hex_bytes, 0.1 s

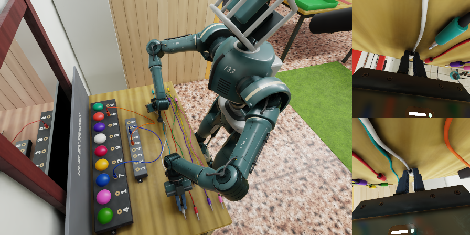R -135 914 862, -36 71 60, -86 -1 -51, 12. L 44 913 266, 21 72 -67, 95 0 30, 12. Base. Camera 930, 2 76 65, 100 -2 0

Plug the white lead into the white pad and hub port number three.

7D38047C0800800800FFF7CA8007C9800800800FFF800800800
